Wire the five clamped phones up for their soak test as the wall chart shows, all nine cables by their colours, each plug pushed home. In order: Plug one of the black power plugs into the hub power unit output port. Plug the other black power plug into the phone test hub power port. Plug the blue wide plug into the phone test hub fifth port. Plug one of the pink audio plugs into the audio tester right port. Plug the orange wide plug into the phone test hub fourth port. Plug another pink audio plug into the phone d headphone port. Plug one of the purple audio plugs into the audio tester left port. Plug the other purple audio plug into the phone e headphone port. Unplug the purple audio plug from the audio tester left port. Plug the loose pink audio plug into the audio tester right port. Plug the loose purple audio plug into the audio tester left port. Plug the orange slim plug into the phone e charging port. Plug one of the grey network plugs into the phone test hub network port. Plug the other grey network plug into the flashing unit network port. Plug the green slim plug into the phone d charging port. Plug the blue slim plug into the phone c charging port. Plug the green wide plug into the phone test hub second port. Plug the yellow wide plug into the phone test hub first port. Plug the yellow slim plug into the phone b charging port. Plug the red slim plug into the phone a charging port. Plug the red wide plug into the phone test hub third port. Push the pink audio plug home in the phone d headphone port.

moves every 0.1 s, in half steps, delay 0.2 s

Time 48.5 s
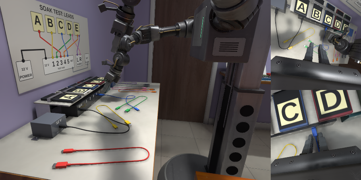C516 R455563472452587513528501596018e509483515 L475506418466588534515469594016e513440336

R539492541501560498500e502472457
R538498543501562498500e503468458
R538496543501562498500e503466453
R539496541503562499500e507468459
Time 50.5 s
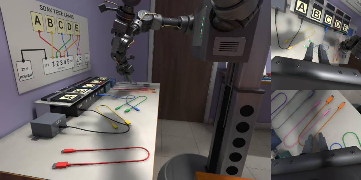C516 R491560506534587537573500432018e509464512 L474506418466588534515469594016e513440336

R538500528500560500500e500488585
R538502528498560499500e504498600
R539506526498560499500e509508609
R540516524498560499500e516526612
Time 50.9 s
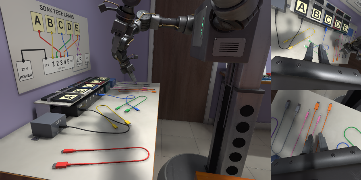C516 R498559512545587520540501408018e509461528 L474506418466588534515469594016e513440336

R539522520500558500500e520530607
R535528511500544500500
R523528502500526500500
R513520499500512500500
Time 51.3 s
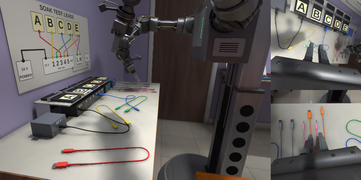C516 R506563516550587500501500400018e512467549 L474506418466588534515469594016e513440336

hold
hold
R500500500
R500500500
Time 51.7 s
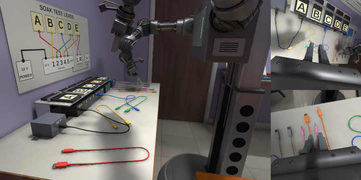C516 R508566516550587496492500400018e513469552 L474506418466588534515469594016e513440336

R504508500
R512520497
R519532496499500497500
R524540495
